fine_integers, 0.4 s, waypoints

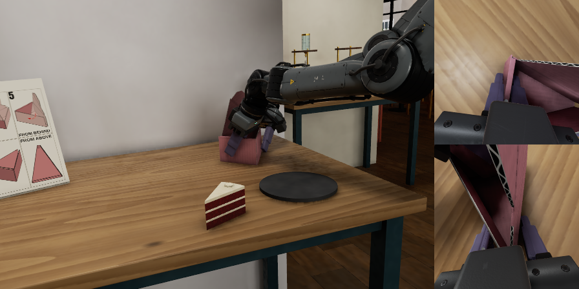R 610 -129 20, 10 63 -77, 99 -16 0, 45. L 642 -16 38, 50 -9 -86, -11 -99 4, 13. Base. Camera 254 907 306, 41 -88 -24, -91 -41 -6
61037,-12909,1993,-19851,-16886,-7068,4536,64227,-1628,3779,29613,-1436,8077,1314,0,0,0

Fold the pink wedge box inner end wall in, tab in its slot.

61012,-12596,1987,-19743,-16889,-7125,4051,64135,-1862,3747,29379,-1497,8053,918,-3,-7,-1
